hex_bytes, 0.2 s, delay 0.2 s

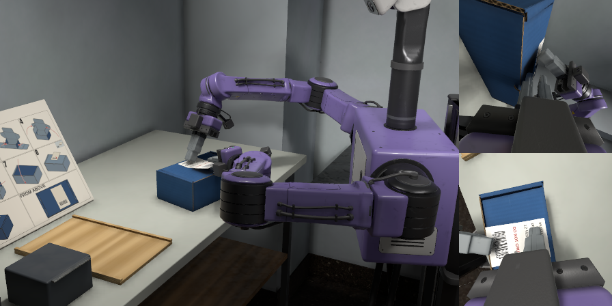R -102 534 1514, -33 86 -39, -76 0 65, 0. L -35 531 1456, -47 24 85, -19 -97 16, 13. Base. Camera 1475, 0 33 95, 100 -1 0

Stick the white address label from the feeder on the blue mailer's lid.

8047FE7F9800800800FFF7F9831624800800800DBF800800800
